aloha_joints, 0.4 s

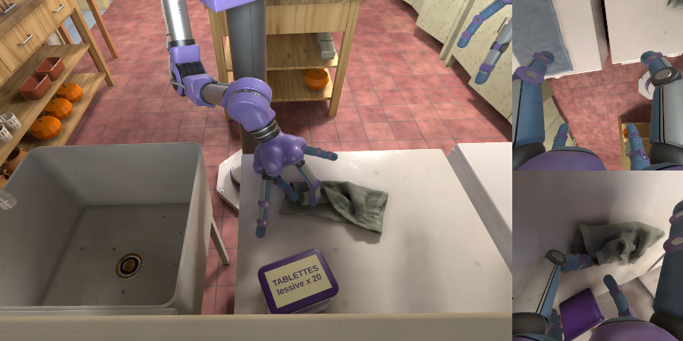R joints 17 11 97 50 -96 18, 704 -280 45, 55 17 -81, 80 18 58, 42, tips 0 -31 179, 146 0 157, 0 31 179, -144 0 159. L joints 72 -6 48 55 -153 156, 789 221 289, 10 10 -99, 2 -99 -10, 195, tips 0 110 179, 110 0 179, 0 -110 179, -110 0 179. Camera 994 -575 643, -55 32 -77, 54 84 -4
[1.251, -0.098, 0.845, 0.960, -2.664, 2.722, 1.00, 0.000, 0.110, 0.179, 0.110, 0.000, 0.179, 0.000, -0.110, 0.179, -0.110, 0.000, 0.179, 0.302, 0.192, 1.698, 0.868, -1.677, 0.323, 0.22, 0.000, -0.031, 0.179, 0.146, 0.000, 0.157, 0.000, 0.031, 0.179, -0.144, 0.000, 0.159]

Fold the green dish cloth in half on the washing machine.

[1.251, -0.098, 0.845, 0.960, -2.664, 2.722, 1.00, 0.000, 0.110, 0.179, 0.110, 0.000, 0.179, 0.000, -0.110, 0.179, -0.110, 0.000, 0.179, 0.336, 0.196, 1.644, 0.930, -1.672, 0.208, 0.22, 0.000, -0.031, 0.179, 0.146, 0.000, 0.157, 0.000, 0.031, 0.179, -0.147, 0.000, 0.157]
